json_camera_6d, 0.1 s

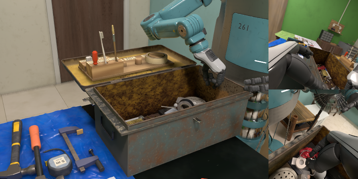R 275 -18 962, 4 78 63, 69 43 -58, 2, tips 16 34 123, 16 59 124, 6 44 73. L 351 -23 755, -61 3 80, 78 -16 60, 96, tips 15 12 123, 21 -106 124, 4 -106 125. Base. Camera 1321, 2 -89 -45
{"right": {"position": [0.275, -0.018, 0.962], "rotation": [0.725, -0.458, 0.515, 0.688, 0.435, -0.581], "gripper": 0.002, "thumb": [0.016, 0.034, 0.123], "index": [0.016, 0.059, 0.124], "middle": [0.006, 0.044, 0.073]}, "left": {"position": [0.351, -0.023, 0.755], "rotation": [-0.140, -0.987, -0.075, 0.783, -0.156, 0.601], "gripper": 0.096, "thumb": [0.015, 0.012, 0.123], "index": [0.021, -0.106, 0.124], "middle": [0.004, -0.106, 0.125]}, "base": [0.000, 0.000, 0.000]}

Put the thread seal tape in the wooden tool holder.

{"right": {"position": [0.273, 0.004, 0.978], "rotation": [0.725, -0.422, 0.545, 0.687, 0.382, -0.619], "gripper": 0.008, "thumb": [0.015, 0.030, 0.125], "index": [0.015, 0.064, 0.126], "middle": [0.006, 0.044, 0.073]}, "left": {"position": [0.351, -0.023, 0.755], "rotation": [-0.140, -0.987, -0.075, 0.783, -0.157, 0.602], "gripper": 0.096, "thumb": [0.015, 0.012, 0.123], "index": [0.021, -0.106, 0.124], "middle": [0.004, -0.106, 0.125]}, "base": [0.000, 0.000, 0.000]}
